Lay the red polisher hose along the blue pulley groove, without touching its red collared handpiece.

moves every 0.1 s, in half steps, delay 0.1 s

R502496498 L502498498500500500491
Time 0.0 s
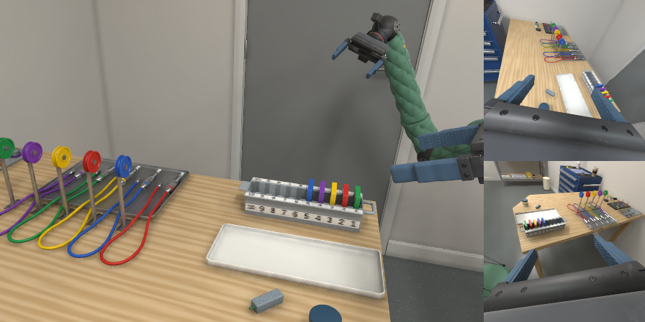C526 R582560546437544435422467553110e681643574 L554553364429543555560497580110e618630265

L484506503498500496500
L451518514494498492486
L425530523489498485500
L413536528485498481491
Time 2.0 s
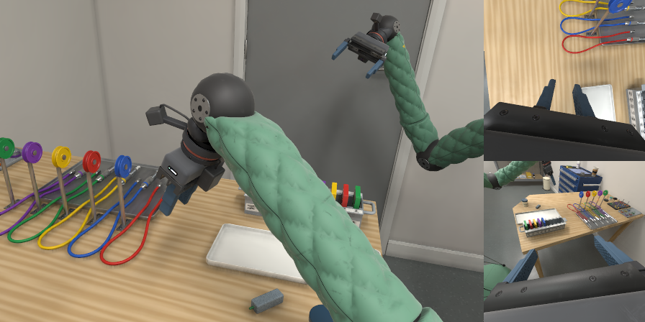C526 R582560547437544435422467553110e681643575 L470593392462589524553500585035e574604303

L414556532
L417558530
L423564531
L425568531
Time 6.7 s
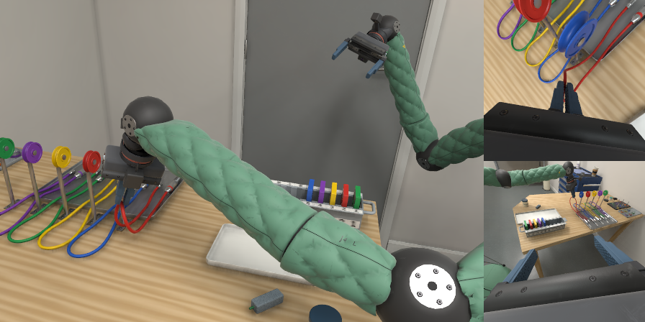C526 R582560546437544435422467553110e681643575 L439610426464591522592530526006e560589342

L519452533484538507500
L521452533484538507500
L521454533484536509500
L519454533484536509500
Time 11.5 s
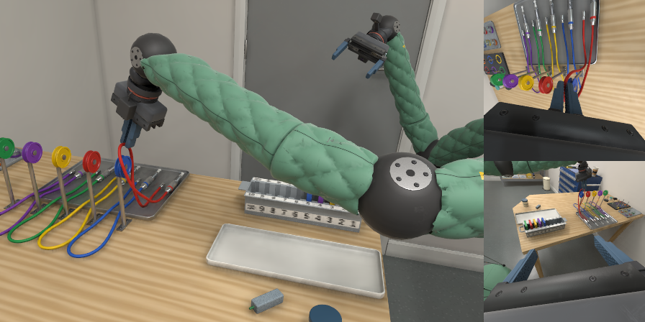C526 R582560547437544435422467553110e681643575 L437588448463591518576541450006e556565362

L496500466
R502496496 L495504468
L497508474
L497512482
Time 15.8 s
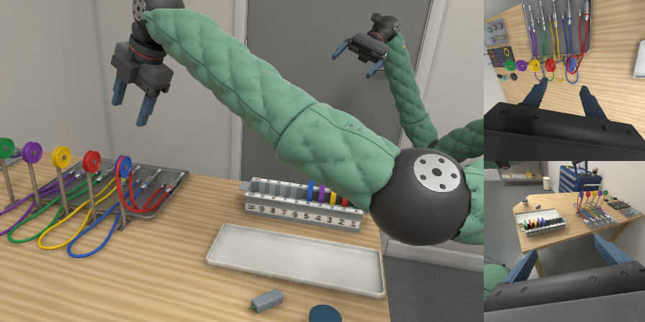C526 R582560546437544435422467553110e681643575 L443567436464591518576540450063e556558350

done
